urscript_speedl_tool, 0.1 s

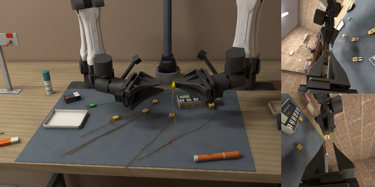R 33 465 941, 91 8 -40, -2 -97 -26, 30. L 87 461 951, -97 10 -20, 4 96 27, 15. Camera 585, -3 46 89, 100 6 0

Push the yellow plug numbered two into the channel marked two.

speedl(in_tool([-0.002, 0.010, 0.035, -0.08, -0.14, 0.07]), a=5) # right
rq_move(153) # right
speedl(in_tool([0.000, 0.000, 0.000, 0.00, 0.00, 0.00]), a=5) # left
rq_move(239) # left
